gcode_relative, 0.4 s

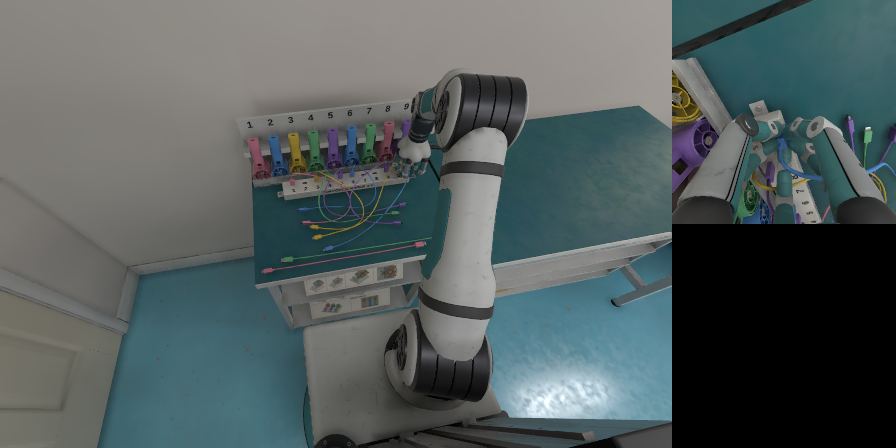R 652 -188 55, 0 0 -100, -32 95 1, 11, tips 0 -16 145, 11 -4 143, 7 9 143, -8 12 144, -12 -4 144. Base. Head -10 56. Camera 13 173 756, 55 -10 -83, -17 -99 0

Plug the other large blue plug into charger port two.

G91 G1 X-3.4 Y0.1 Z1.9 A0.0 B0.0 C0.0 S0.0
M100 (thumb) 0.0 1.9 -0.9
M100 (index) -3.1 1.6 -1.6
M100 (middle) -0.9 -1.2 -1.2
M100 (ring) 1.8 -2.2 -2.2
M100 (little) 2.7 1.0 -1.6
